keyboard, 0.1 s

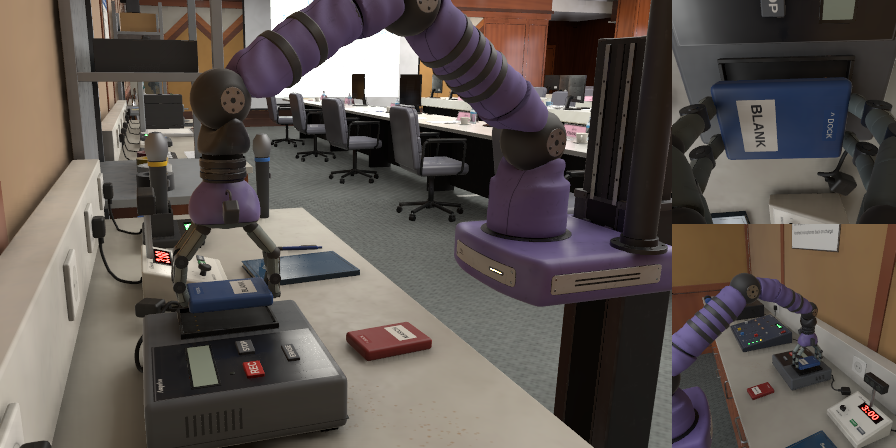R -147 283 784, 0 100 0, -95 -1 -30, 103, tips 18 -61 148, 18 58 147, -18 58 147, -18 -61 147. Camera 399, 0 24 97, 100 0 0

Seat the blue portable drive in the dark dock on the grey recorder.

> a1 f7 s2 x15
